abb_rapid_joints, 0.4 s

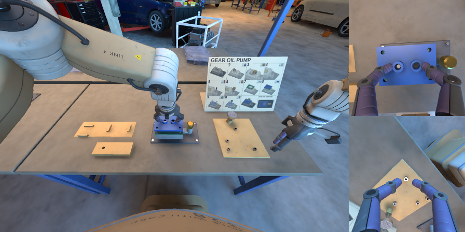R joints 134 58 -135 121 -73 13 12, 327 -394 104, 0 0 -100, -70 72 0, 21, tips 0 -19 146, 0 19 147. L joints 118 -10 -118 86 -61 9 -85, 448 25 103, 31 0 -95, -2 -100 -1, 57, tips 0 37 146, 0 -36 147. Torso joints 430. Base. Head 0 48. Camera 107 -2 517, 67 0 -75, 0 -100 0
T_ROB_R: MoveAbsJ [134.2,58.4,-135.1,120.8,-72.5,13.4,11.9], vmax, fine, tool0;
T_ROB_R: g_MoveTo 20.8;
T_ROB_R: Set_thumb [0.0,-18.9,146.4];
T_ROB_R: Set_index [0.0,18.5,146.8];
T_ROB_L: MoveAbsJ [117.7,-10.0,-118.4,86.1,-60.8,9.0,-84.5], vmax, fine, tool0;
T_ROB_L: g_MoveTo 56.5;
T_ROB_L: Set_thumb [0.0,37.1,145.8];
T_ROB_L: Set_index [0.0,-36.1,146.7];
Set_torso [429.7];
Set_base [0.0,0.0,0.0];
Set_head [0.1,48.0];

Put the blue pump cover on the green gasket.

T_ROB_R: g_MoveTo 20.9;
T_ROB_R: Set_index [0.0,18.3,147.0];
T_ROB_L: MoveAbsJ [115.1,-10.6,-119.7,85.7,-59.6,6.6,-84.4], vmax, fine, tool0;
T_ROB_L: g_MoveTo 41.8;
T_ROB_L: Set_thumb [0.0,25.3,144.0];
T_ROB_L: Set_index [0.0,-19.1,142.9];
